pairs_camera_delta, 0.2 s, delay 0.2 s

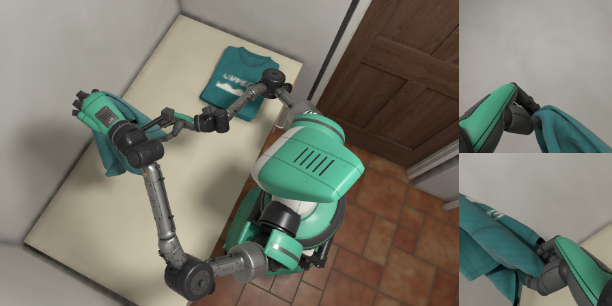R -243 -59 1105, -75 65 -12, -65 -71 27, 24, tips 15 25 124, 21 65 125, 4 64 125, -12 64 122, -28 90 109. L -335 -125 812, -59 -23 77, 47 67 57, 1, tips 16 -36 125, 22 -52 126, 4 -52 126, -13 -48 122, -28 -49 109. Base. Camera 2187, 2 -35 -93

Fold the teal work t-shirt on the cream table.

R: position x=+0 y=+0 z=+0 grip=-13 thumb thumb_x=+0 thumb_y=+6 thumb_z=+0 index index_x=+0 index_y=-6 index_z=+0 middle middle_x=+0 middle_y=-8 middle_z=+0 ring ring_x=+0 ring_y=-10 ring_z=+0 little little_x=+0 little_y=+0 little_z=+0 | L: position x=+0 y=+0 z=+0 rotation rx=+0.1 ry=+0.0 rz=+0.0 grip=-1 thumb thumb_x=+4 thumb_y=-41 thumb_z=-21 index index_x=-3 index_y=+26 index_z=-12 middle middle_x=+1 middle_y=+12 middle_z=-6 ring ring_x=+0 ring_y=-1 ring_z=+0 little little_x=+0 little_y=-1 little_z=+0 | base forward=+0 left=+0 turn_left=+0.0
